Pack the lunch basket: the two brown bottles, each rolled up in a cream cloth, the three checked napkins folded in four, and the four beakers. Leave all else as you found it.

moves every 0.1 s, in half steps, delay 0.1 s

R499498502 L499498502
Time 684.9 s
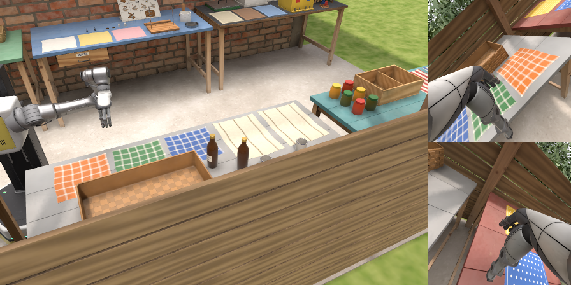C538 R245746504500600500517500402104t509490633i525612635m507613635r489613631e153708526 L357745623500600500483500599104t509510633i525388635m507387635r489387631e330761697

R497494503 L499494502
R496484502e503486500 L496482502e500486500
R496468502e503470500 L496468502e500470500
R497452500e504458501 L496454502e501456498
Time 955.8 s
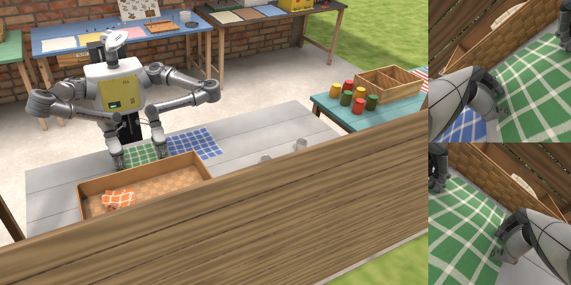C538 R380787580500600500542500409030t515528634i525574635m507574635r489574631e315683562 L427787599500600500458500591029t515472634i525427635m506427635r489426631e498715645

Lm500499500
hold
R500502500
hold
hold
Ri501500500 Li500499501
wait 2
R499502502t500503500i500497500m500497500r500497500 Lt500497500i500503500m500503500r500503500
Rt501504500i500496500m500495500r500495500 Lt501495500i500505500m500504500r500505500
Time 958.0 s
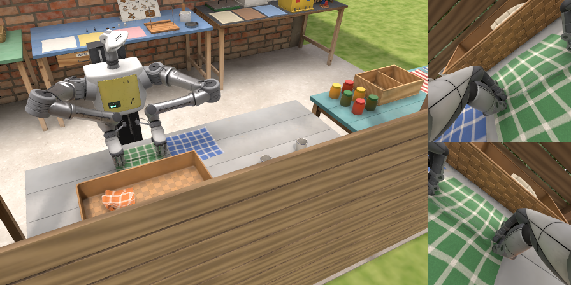C538 R380787580500600500542500409001t517539635i525557636m507555635r489555631e315683562 L427787600500600500458500591001t517460635i525445636m506442635r489445631e498715645

Rt501507500i500494499r500497500 Lt501493500m500505500r500503500
Rt501510497i499494498m500497498 L500504500t501492499m500505500
Rt503524491i496487495m499492496 Lt501489497i498503499m500502499
R498504499t505537482i494481491m499488493 Lt503476491i496511496m500505497
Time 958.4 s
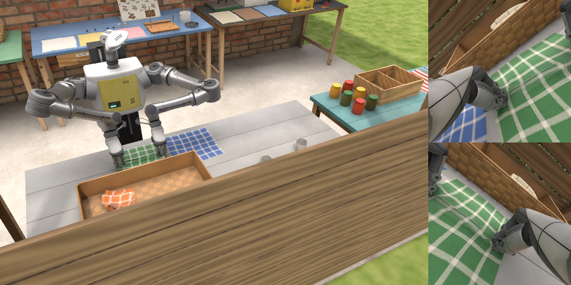C538 R380786580500600500542500409000t517541636i525551635m507554636r489551631e315683562 L427786600500600501459499591000t517458636i526448635m506448636r489449632e498715645

Rt505539481i495483491m498487493 Lt505464484i494518492m499509495
Rt505538481i495483491 Lt505462481i494521490m499510495
R499502502t505538481 Lt505464481
Rt505538481 Lt504465481
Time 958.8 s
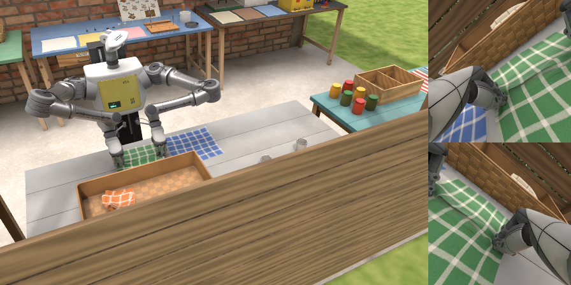C538 R380786580500600500542500409000t517543635i525550634m509553636r489551631e315683562 L427787600500600501459499591000t518452635i526447635m505453633r489449631e498715645

Rt505538481 L500504500t504465481
Rt505538481 Lt504466482
Rt505538481 Lt504466482
R499504502t505538481 L500506500t504466482
Rt505538481 Lt504466482
Rt505538481 L500504500t504466482
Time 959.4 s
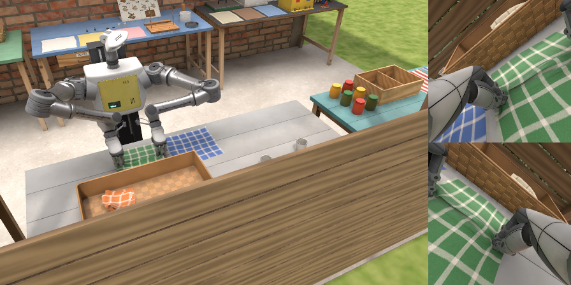C538 R380786580500600500542500409000t517543635i525550634m509554636r489551631e315683562 L427787600500600500459500591000t518451634i527446636m505454632r489449631e498715645

Rt505538481 Lt504466482m500503498
Rt505538481 Lt504466482
Rt505538481 Lt504466482
R500502500t505538481 L500506500t504466482
Rt505538481 Lt504466482
Rt505538481 L500504500t504466482
R499504502t505538481 Lt504466482
Rt505538481 Lt504466482
Rt505538481 Lt504466482
Rt505538481 Lt504467482
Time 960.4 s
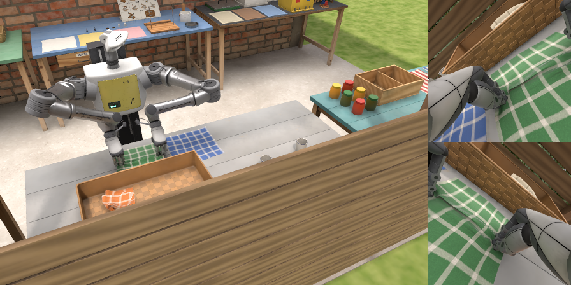C538 R380786580500600500542500409000t517543635i525550634m509554636r489551631e315683562 L427787600500600500459500591000t518451634i527446636m505455632r489449631e498715645

Rt505538481 Lt504467482
Rt505538481 Lt504467482
Rt505538481 Lt504467482
R499498502t505538481 L499500502t504467482
R497490500t505538481 L499490502t504467482
R498476499t505538481 L497478503t504467482
R499462502t505538481 L498464506498502499500t504467482
R499456502t505538481 L497456510t504467482
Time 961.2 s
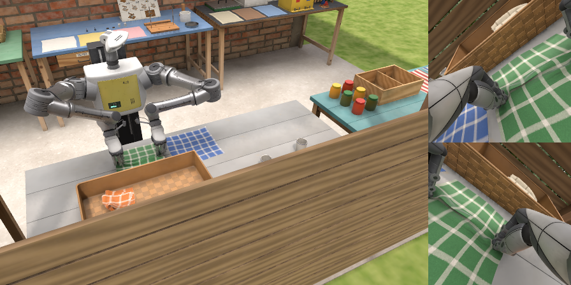C538 R380782580500600500542500409000t517543635i525550634m509554636r489551631e313680564 L427783600500600500459500591000t518450634i527446636m505455632r489449631e498713645

R499456502t505538481 L494454510t504467482
R497456503504502501500t505538481 L494456510502500501500t504467482
R496458507507502504500t505538481 L494460510506500502500t499504501i498500500m502490504r500496500
R495460512512500505500t505538481 L494460513510500503500
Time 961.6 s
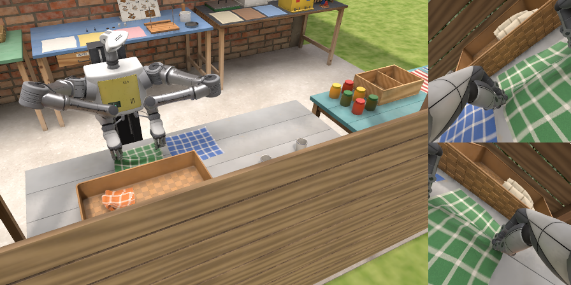C538 R380774580499600502541502409000t517543635i525550634m509554636r489551631e308673567 L426774602499600501459499591000t518451634i527445636m505454632r489448631e499707646

R494460516513498506500t505538481 L491460516513500506500
R492462519513500506500t505538481e474474515 L491460516515500507500t500502500i499501499
R490462521515500507500t505538481e476476516 L492462519518500507500
R490464521515500507500t505537481e473482514 L492464519516500506500i500502499m500494503
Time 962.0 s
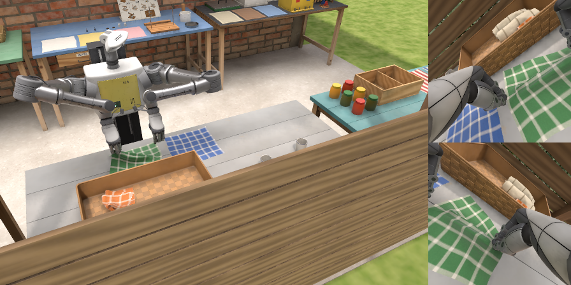C538 R378766584495599512541513410000t517543635i525550634m509554636r489551631e303667570 L425766606495599511460488591000t518452634i526442636m506451633r489445631e499701648

R489466522515500504500t505537481e474486512 L490464521513500506500t500501499i499503499m500495502
R488466524513500506500t505537481e477488509 L488464524513500506500t500500499
R488466524513500506500t505537481e479490509 L489466525512500505500i499504499m500495502
R489468525512500505500t505537481 L488468527512500505500t500499500
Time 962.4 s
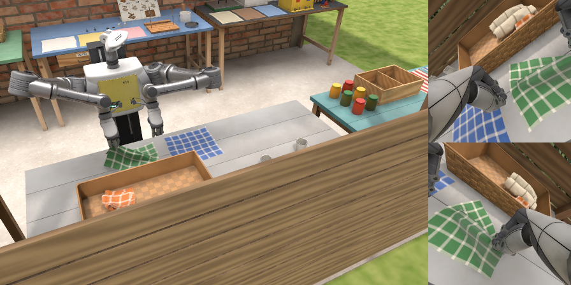C538 R376759589490597521540523411000t517543635i525550634m509554636r489551631e298664573 L423759610491598520460478589000t518452633i526443636m506451632r489445631e499697649

R488468527512500505500t505537481 L488468527512500505500
R487470528512500505500t505537481 L487470528512500505500t500499499m500495503
R487472528512500505500t505537481 L487472528510500506500
R488476527509500505500t505537481 L488476527509500505500m499495503
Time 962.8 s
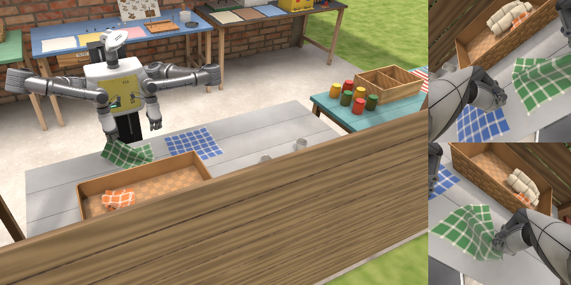C538 R373753595488595529539531413000t517543635i525550634m509554636r489551631e294663575 L420753616488595528461470587000t518452633i526443636m506450633r489445631e499694650

R490482521t505537481 L490482521507500504500
R494488513503500503500t505537481 L493490515
Rt505537481 L496494507m500499500
Rt505537481
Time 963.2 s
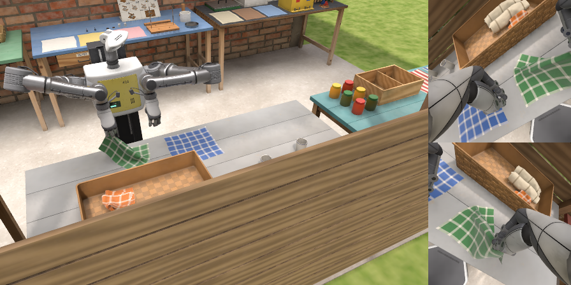C538 R372750598486594531539534414000t517543635i525550634m509554636r489551631e293662576 L419750619486594531462466586000t518454633i526444636m505445635r489445631e499693651

Rt505537481 Lm501500500
R500500503t505537481
Rt505537481 Lm501501500
Rt505537481
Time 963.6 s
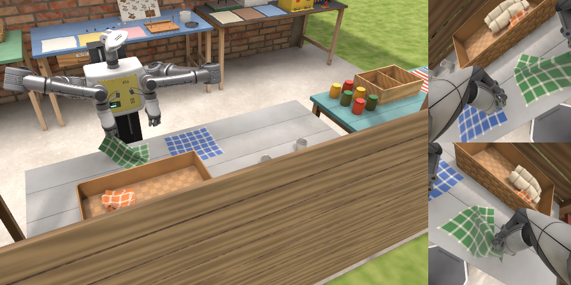C538 R372750598486594531538534414000t517543635i525550634m509554636r489551631e293662576 L419750619486594531462466586000t518454633i526444636m506445635r489445631e499693651

R499498502t505537481
Rt505537481
Rt505537481
R498500499t505537481 L499500502t500499499i500501499r500499500
R498504493497500497500t505537481 L497500497498500499500t499508501i501491501m501491501r500490501
R496508486495500496500t505537481 L495502493497500497500t496522501i501480502m500482502r500482501
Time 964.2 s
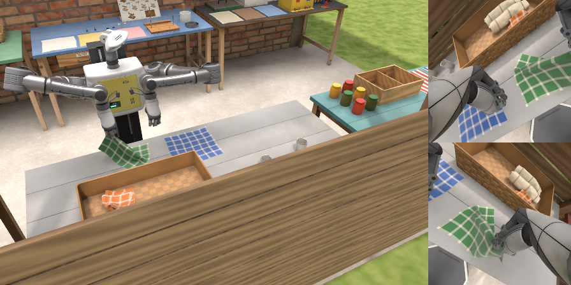C538 R372750597486594531539534414000t517543635i525550634m509554636r489551631e293662575 L419750619486594531462466586000t518455633i526444636m506445635r489444631e498693650

R494512479491500495500t505537481 L493504486494500498500t495529500i500474500m500474500r500473500
R492514472488500495500t505537481 L492504485493500496500i499483500m500482499
R492516472488500495500t505537481 L492504485493500496500t498511499i499488498m500487498r500488499
R489518473488500495500t505537481 L492506485493500496500i499495499
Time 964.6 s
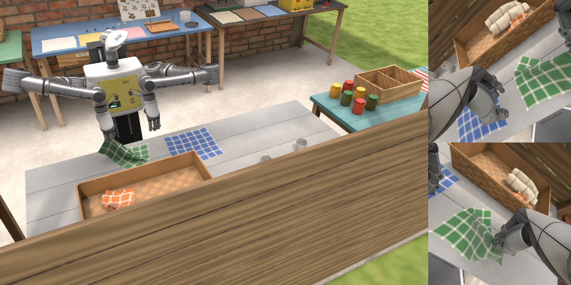C538 R371753592489596525540527412000t517543635i525550634m509554636r489551631e290664575 L417751616488595527461470587047t513483633i526419637m507420636r489417632e496693647

R489518473490500497500t505537481e487508500 L493506484493500496500m500497500
R489518473491500495500t505537481e487508500 L493504484491500498500t500499501
R491518474491500495500t505537481e487512497 L492504485491500498500
R487520476490500497500t505537481e488514495 L492506485493500496500i500501500
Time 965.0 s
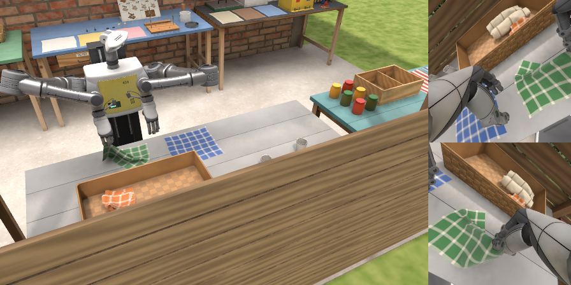C538 R369757586492598519541521411000t517543635i525550634m509554636r489551631e287666575 L416753612490597522460476589053t513484634i525415636m506416635r489415631e494693644

R487522476490500497500t505537481 L492506485493500496500
R488520474491500495500t505537481 L493506484493500496500
R488520474493500496500t505537481 L492506485491500495500
R487520476493500496500t505537481 L492506485491500495500
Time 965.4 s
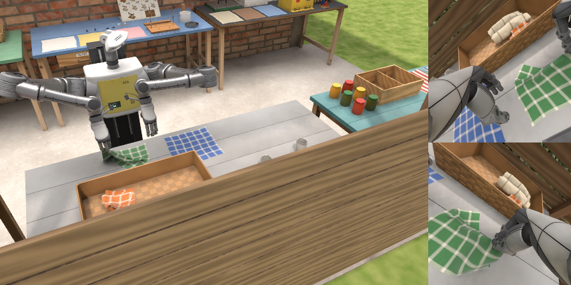C538 R367762580495599513541514410000t517543635i525550634m509554636r489551631e284669574 L415754608493598517460481590051t513483634i525416636m506416635r489415631e492694641

R485522477491500498500t505537481 L492504485491500498500
R485522477491500498500t505537481 L493504484491500498500
R484522479493500496500t505537481 L494506485493500496500
R481524482494500498500t505537481 L494506485493500496500
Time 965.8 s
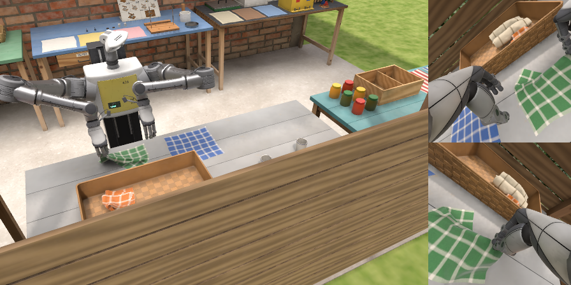C538 R364767574497600508541509409000t517543635i525550634m509554636r489551631e280672573 L413756604495599512460487591051t513483634i525416636m506416635r489415631e489694638

R479524485494500498500t505537481 L492506485493500496500
R478524486494500498500t505537481 L492504485491500498500
R476524488494500498500t505537481 L492504485491500498500
R476524488494502498500t505537481 L492506485493500496500
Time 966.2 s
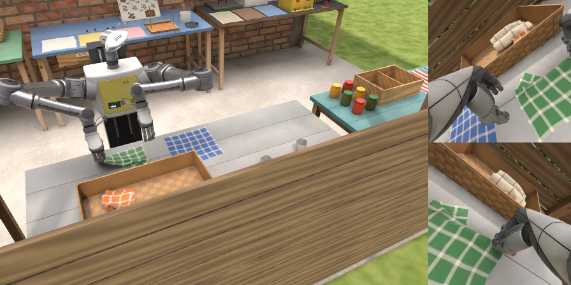C538 R359772570499600504542504409000t517543635i525550634m509554636r489551631e276677573 L412757600497600506459493591051t513483634i525416636m506416635r489415631e487694635

R476524488494502498500t505537481e484514500 L493506486493500496500
R477522491496500499500t505537481 L496506486493498496500
R481516495t505537481 L496504489494500498500
R487510497497500500500t505537481 L497502495496500499500
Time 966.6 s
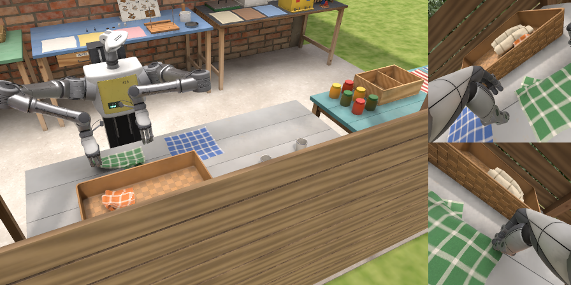C538 R355777568500600501541501409000t517543635i525550634m509554636r489551631e272679574 L411759597500600502459498591051t513483634i525416636m506416635r489415631e484695632

Rt505537481 L498500499
Rt505537481
Rt505537481
Rt505537481
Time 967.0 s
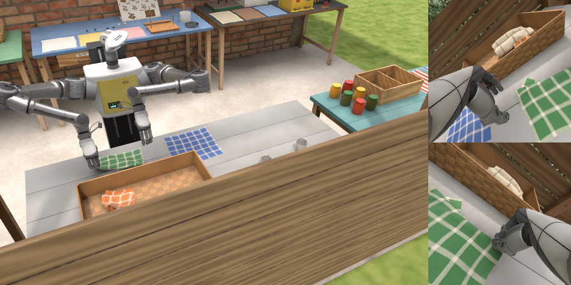C538 R354778567500600500541500409000t517543635i525550634m509554636r489551631e272680574 L410759596500600500459500591051t513483634i525416636m506416635r489415631e484695632

Rt505537481
Rt505537481
R502500501t505537481 L502498504
R503500503t505537481
Rt505537481
Rt505537481
Rt505537481
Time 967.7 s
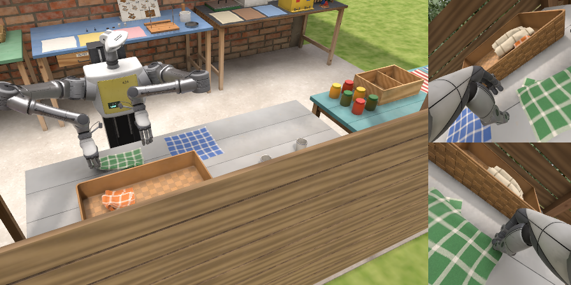C538 R354778567500600500541500409000t517543635i525550634m509554636r489551631e272680574 L410759596500600500459500591051t513483634i525416636m506416635r489415631e484695632

Rt505537481
Rt505537481 L497500497494500498500
Rt505537481 L491500492488500495500
Rt505537481 L483502486481500492500
Rt505537481 L478506479476500488500
Rt505537481 L477512475470500485500e445486459
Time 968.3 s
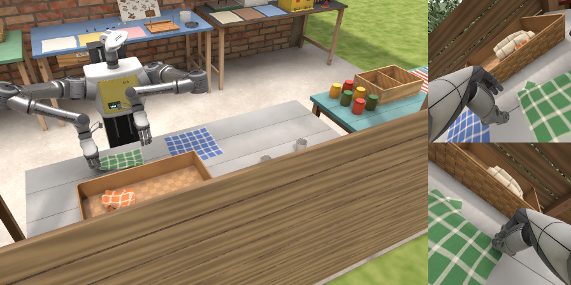C538 R354778567500600500541500409000t517543635i525550634m509554636r489551631e272680574 L408760593504599491459510591051t513483634i525416636m506416635r489415631e479694627

Rt505537481 L477516475469500487500e434476460
Rt505537481 L475522477469500487500e425474458
Rt505537481 L477530478470500485500e420484456
Rt505537481 L481542482475500489500e414490459
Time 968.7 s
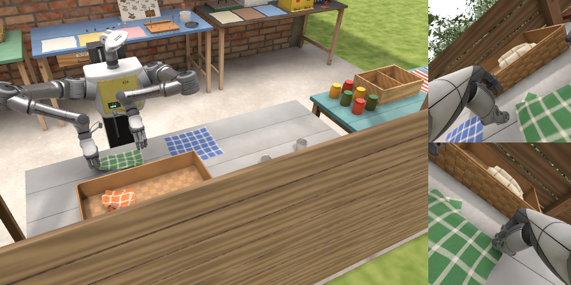C538 R354778567500600500541500409000t517543635i525550634m509554636r489551631e272680574 L404764587514595470461533586051t513483634i525416636m506416635r489415631e463690618

Rt505537481 L488554487482500493500e419492466
Rt505537481 L494560495491500495500e427494472
Rt505537481 L497562500e433498477
Rt505537481 L500552503e449502483
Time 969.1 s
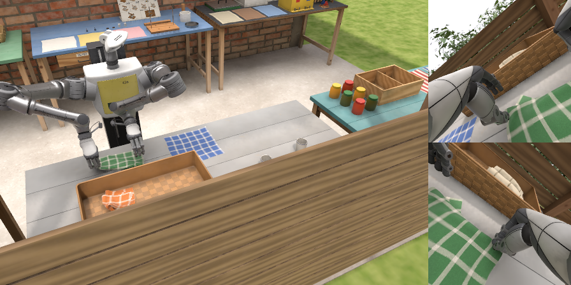C538 R354778567500600500541500409000t517543635i525550634m509554636r489551631e272680574 L401775583518590460463544582051t513483634i525416636m506416635r489415631e448689612

Rt505537481 L502538504e465504489
Rt505537481 L502522504500500500500e482506493
Rt505537481 Le494504498
Rt505537481
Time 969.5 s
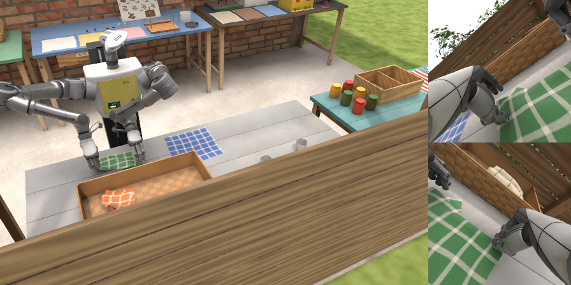C538 R354778567500600500541500409000t517543635i525550634m509554636r489551631e272680574 L401782583518590460463544582051t513483634i525416636m506416635r489415631e442689610

Rt505537481
Rt505537481
Rt505537481
Rt505537481 L500500503
Rt505537481 L500502503
Rt505537481 L502502501
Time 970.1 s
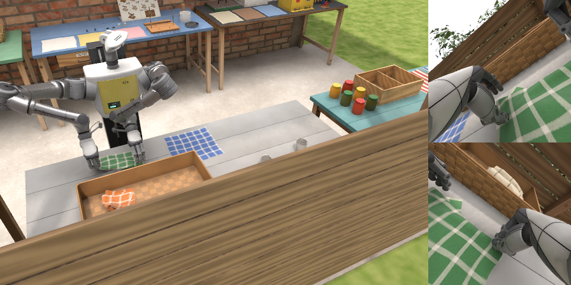C538 R354778567500600500541500409000t517543635i525550634m509554636r489551631e272680574 L401782583518590460463544582051t513483634i525416636m506416635r489415631e442690610

Rt505537481 L502502501
Rt505537481 L500502503
Rt505537481 L500502503
Rt505537481 L500502503
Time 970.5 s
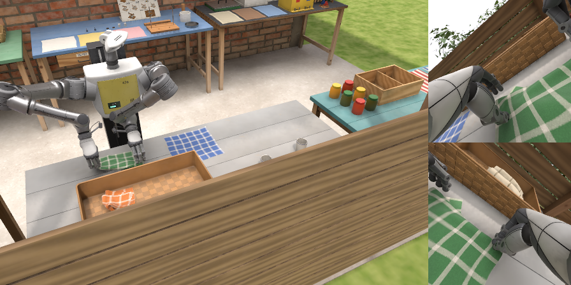C538 R354778567500600500541500409000t517543635i525550634m509554636r489551631e272680574 L401783583518590460463544582051t513483634i525416636m506416635r489415631e442690610

Rt505537481 L502502501
Rt505537481 L502502501
Rt505537481
Rt505537481
Rt505537481
Rt505537481
Rt505537481
Rt505537481
Rt505537481 Lt500502500
R500498503t505537481 L500502503
R498498506503500500500t505537481 L499502507e484494497
R497498510504500501500t505537481 L498502512e474488497
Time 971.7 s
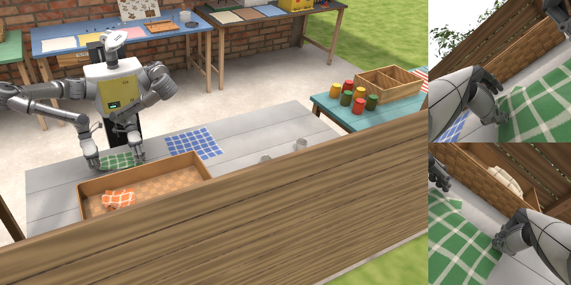C538 R354778567500600500541500409000t517543635i525550634m509554636r489551631e272680574 L401783584518590461463544582050t513482634i525416636m506416635r489415631e441690610

R495498512506500502500t505537481 L496500515e473486498
R497498513507500504500t505537481 L494500516t499504500e473490498
R497498513507500504500t505537481 L496500517e473490498
R497496513507500504500t505537481 L494500516t499505500e470488498
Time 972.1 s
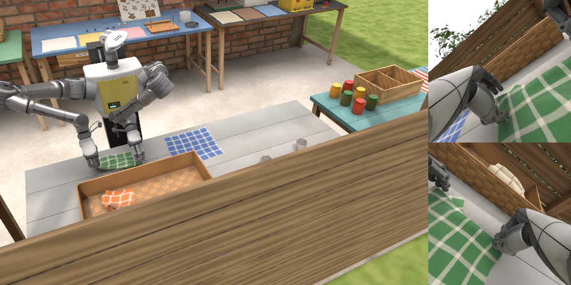C538 R353778569498600505541505409000t517543635i525550634m509554636r489551631e271679574 L400783586518590460463544582049t513481634i525416636m506416635r489415631e436687610

R497498513506500502500t505537481 L494500516t499505500e472490500
R496498515506500502500t505537481 L494500516e477494499
R496498515507500504500t505537481 L496500517t499506501
R497498513507500504500t505537481 L496500517
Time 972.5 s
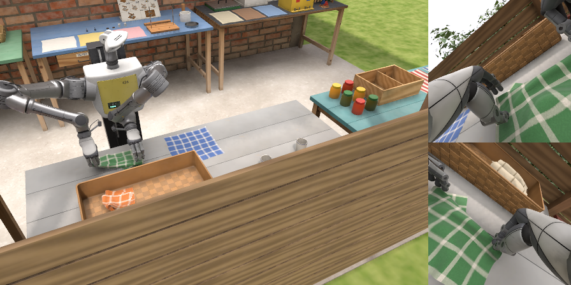C538 R351778572496599510541510409000t517543635i525550634m509554636r489551631e271679575 L399783589518590460463544582050t513482633i525416636m506416635r489415631e431685609

R497500513507500504500t505537481 L496500517t499506501
R497500513507500504500t505537481 L494502516
R494498513507500504500t505537481 L494502516
R494498513506500502500t505537481 L494502516t499507500
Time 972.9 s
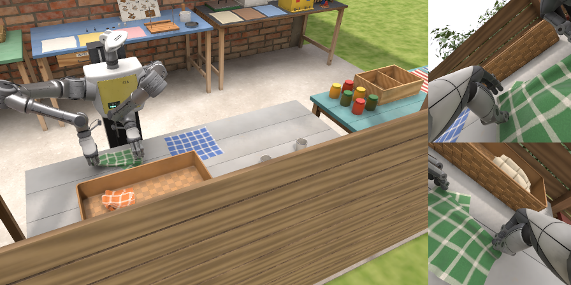C538 R351778574494599515541516410000t517543635i525550634m509554636r489551631e270678575 L398783592518590460463544582049t513481634i525416636m506416635r489415631e429686609

R495498512506500502500t505537481 L494502516
R497498513506500505500t505537481 L494502516t499508500
R497498513506500505500t505537481 L496502517
R498500512506500502500t505537481 L497502516t499508500
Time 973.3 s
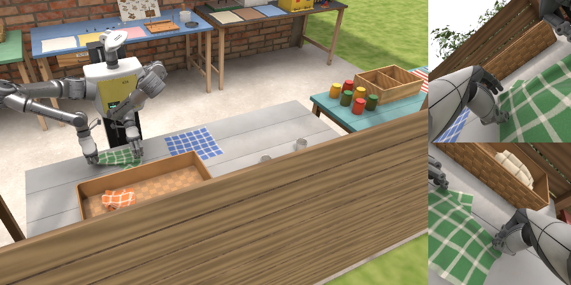C538 R349778577491598520540521411000t517543635i525550634m509554636r489551631e270678575 L397783594518590460463544582050t513482634i525416636m506416635r489415631e427687608

R498500509504500501500t505537481 L497502513
Rt505537481 Lt499509500
R499498504t505537481
Rt505537481
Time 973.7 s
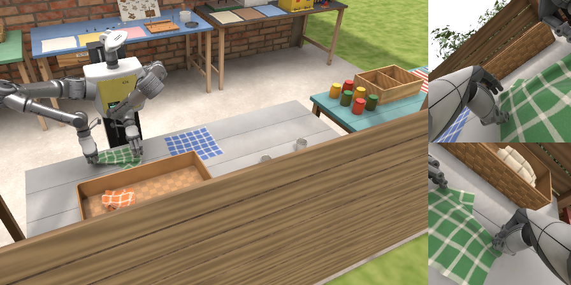C538 R349779578491597522540524411000t517543635i525550634m509554636r489551631e270678576 L396783596518590460463544582050t513482634i525416636m506416635r489415631e426687608

Rt505537481
Rt505537481
Rt505537481 L500502500505500504500
Rt505537481 L501502496512500508500t498509501
Rt505537481 L502504494516500509500
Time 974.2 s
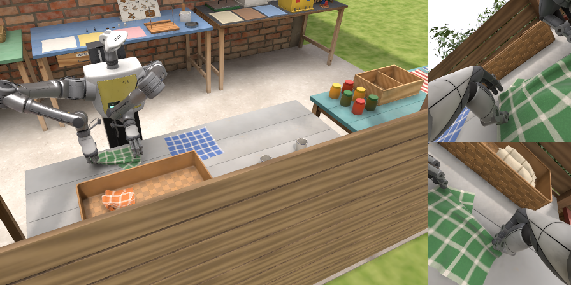C538 R348778578491597522540524411000t517543635i525550634m509554636r489551631e270678576 L396783596516592464462540584051t513483634i525416636m506416635r489415631e429686609

Rt505537481 L502504494518500510500
Rt505537481 L502506494519500508500
Rt505537481 L504506495519500508500
Rt505537481 L503508497518500510500
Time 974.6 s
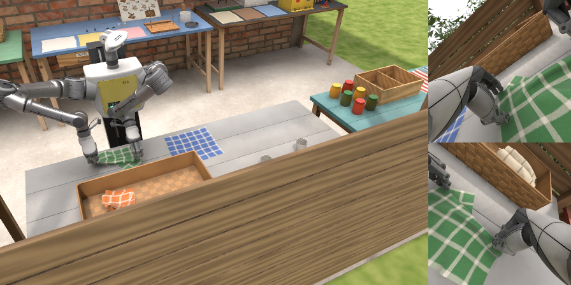C538 R349779578491597522540524411000t517543635i525550634m509554636r489551631e270678576 L396784595511597477460526588052t513484635i525416636m506416635r489415631e439683612

Rt505537481 L503508497518500510500
Rt505537481 L501508498519500508500t499506500
Rt505537481 L501508498519500508500
Rt505537481 L503508497518500510500
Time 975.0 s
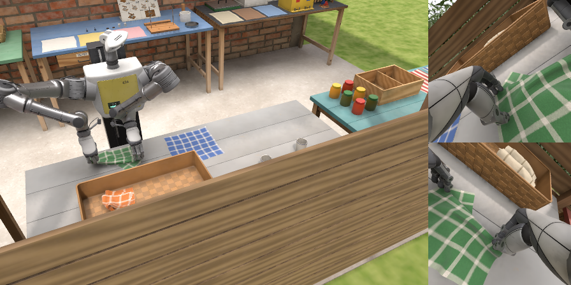C538 R349779578491597522540524411000t517543635i525550634m509554636r489551631e270678576 L396786594505599490459511590053t513485635i525416636m506416635r489415631e447682614

Rt505537481 L504508498518500510500t499505500
Rt505537481 L503506500515500507500t500500499i500502500r500502500
Rt505537481 Lt500493499i499504499m500502500r500505500
Rt505537481 L500500503t501487498i499507499m500503499r500506500
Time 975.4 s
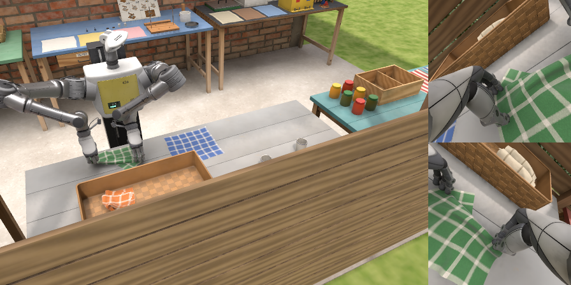C538 R349778578491597522540524411000t517543635i525550634m509554636r489551631e270678576 L397787594500600500458500591052t513485634i525417635m506416635r489417631e452682616

Rt505537481 Lt500498500i500499500m500499500r500501500
Rt505537481 Lr500496500
Rt505537481 Li500494501r500495500
Rt505537481
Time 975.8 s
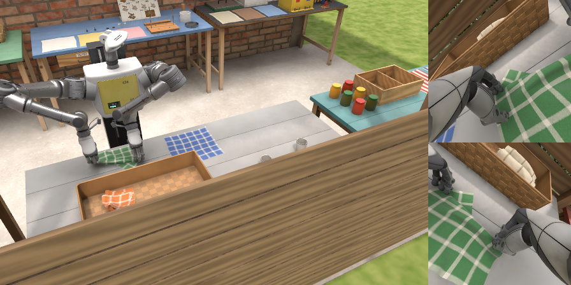C538 R349778578491597522540524411000t517543635i525550634m509554636r489551631e270678576 L397787594500600500459500591050t513482634i525417635m506416635r489416631e452682616

Rt505537481 Li500496500
Rt505537481
Rt505537481 L502502501
Rt505537481 L502504501
Rt505537481
Rt505537481
Rt505537481 Li501498501
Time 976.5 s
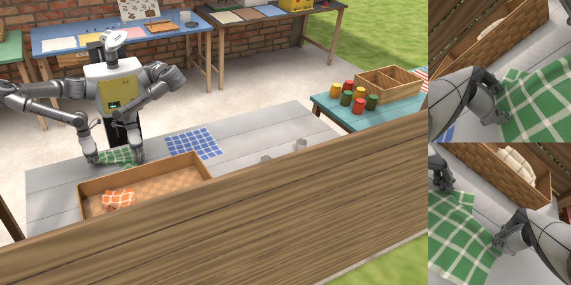C538 R349778578491597522540524411000t517543635i525550634m509554636r489551631e270678576 L397787594500600499458501591051t513483634i525416635m507415635r489415631e452682616

Rt505537481 L502504501
Rt505537481
Rt505537481
Rt505537481
Rt505537481
Rt505537481
Rt505537481 Lm500500501
Rt505537481
Rt505537481
Rt505537481 Lt501497500i500503500m500503500r500504500
Rt505537481 Lt501495500i500505500m500505500r500505500
Rt505537481 Li500505500m500505500r500505500
Rt505537481 Lt501496500i500505500m500505500r500505500
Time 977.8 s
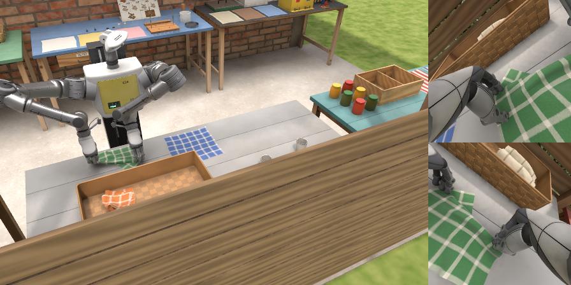C538 R349779578491597522540524411000t517543635i525550634m509554636r489551631e270678576 L397787594500600499458501591045t514480634i525418636m507419635r489419631e452682616

Rt505537481 Lt501497500i500505500m500505500r500505500
Rt505537481 Lt501497500i500506500m500505500r500505500
Rt505537481 Lt501497500m500505500r500505500
Rt505537481 Lt501497500i500506500m500505500r500505500
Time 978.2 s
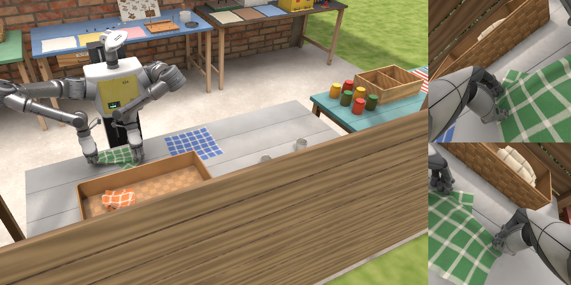C538 R349778578491597522540524411000t517543635i525550634m509554636r489551631e270678576 L397787594500600499458501591037t514476634i525422636m507424635r489425631e452682616

Rt505537481 Lt501497500i500506500m500505500r500505500
Rt505537481 Lt501497500i500506500m500505500r500505500
Rt505537481 Lt501497501i500506500m500505500r500505500
Rt505537481 Lt501496501i500506500m500505500r500505500
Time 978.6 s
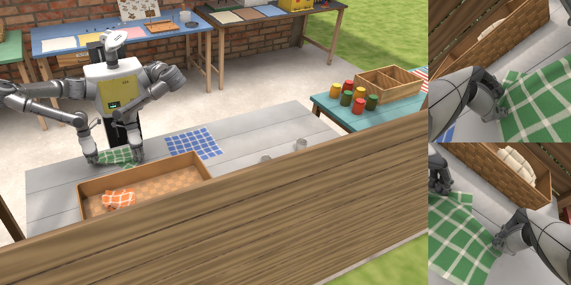C538 R349778578491597522540524411000t517543635i525550634m509554636r489551631e270678576 L397787594500600499458501591027t515472634i525427636m507430636r489432631e452682616

Rt505537481 Lt501496500i500506500m500506500r500505500
Rt505537481 Lt501494500i500506500m500506500r500505500
Rt505537481 L500504503t501493500i500506500m500506500r500506500
Rt505537481 Li500506500m500506500r500506500
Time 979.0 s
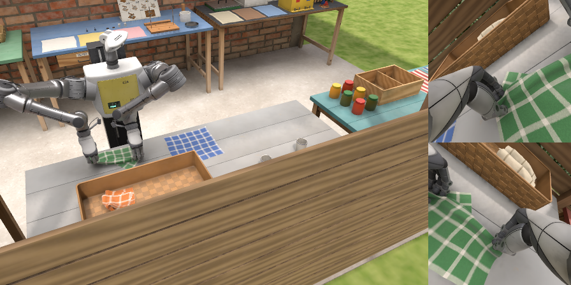C538 R349778578491597522540524411000t517543635i525550634m509554636r489551631e270678576 L397787594500600499458501591015t516467635i525434636m507437636r489438632e453682616

Rt505537481 Lt501494500i500506500m500506500r500506500
Rt505537481 Lt501494500i500506500m500506500r500506500
Rt505537481 L500506503t501493500i500506500m500506500r500506500
Rt505537481 Lt501494500i500506500m500505500
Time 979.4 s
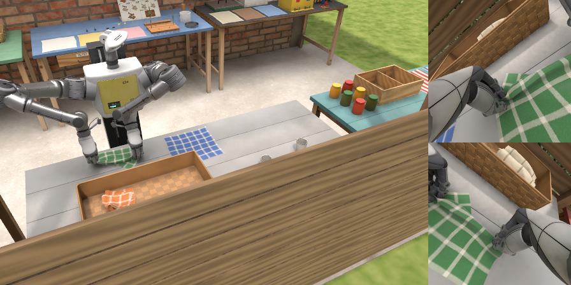C538 R349778578491597522540524411000t517543635i525550634m509554636r489551631e270678576 L397787594500600499458501591001t517461635i525442636m507445636r489446632e453682616

Rt505537481 Lt501493499i500506499
Rt505537481 L500504503t501489497i499506498m499505498
Rt505537481 Lt503475491i496514495m499509496
Rt505537481 Lt505463483i494520491m498512494
